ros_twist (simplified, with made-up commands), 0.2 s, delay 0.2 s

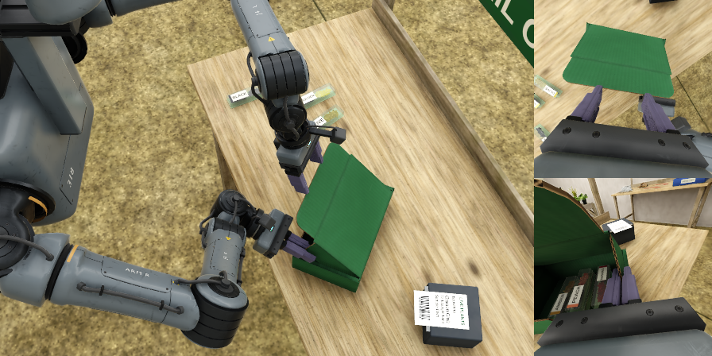R 526 -92 101, 86 -38 -33, -41 -91 0, 7. L 520 33 250, 25 -11 -96, -41 -91 0, 70. Base. Camera 454 -551 1289, -2 48 -88, 100 0 -2

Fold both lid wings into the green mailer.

right_twist: {linear: {x: 0.000, y: 0.000, z: 0.000}, angular: {x: 0.00, y: 0.00, z: 0.00}}
right_gripper: {position: 0.024}
left_twist: {linear: {x: 0.002, y: -0.002, z: -0.027}, angular: {x: 0.00, y: 0.00, z: 0.00}}
left_gripper: {position: 0.070}
cmd_vel: {linear: {x: 0.000, y: 0.000}, angular: {z: 0.00}}
